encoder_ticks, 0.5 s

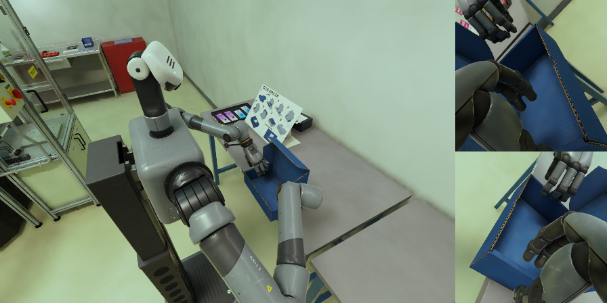R joints 10 66 -30 133 74 -57 -34, 426 -153 1002, 11 -1 -99, 16 99 1, 33, tips 17 23 123, 26 71 125, 6 73 125, -15 73 121. L joints 18 61 -43 133 59 -54 -27, 436 95 993, 20 2 -98, -11 99 0, 59, tips 17 -9 124, 27 -86 125, 6 -83 124, -16 -85 121. Torso joints 792. Base. Camera 22 -527 1737, 30 70 -64, 90 -43 -5
2156,2803,1709,3561,2891,1402,1663,33,17,23,123,26,71,125,6,73,125,-15,73,121,2255,2738,1555,3556,2724,1432,1744,59,17,-9,124,27,-86,125,6,-83,124,-16,-85,121,792,0,0,2048

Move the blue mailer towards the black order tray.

2163,2746,1618,3524,2788,1449,1575,27,17,28,123,26,68,125,6,70,125,-15,69,121,2254,2767,1556,3479,2873,1471,1513,32,17,-21,124,26,-70,125,6,-70,124,-15,-69,121,792,0,0,2048
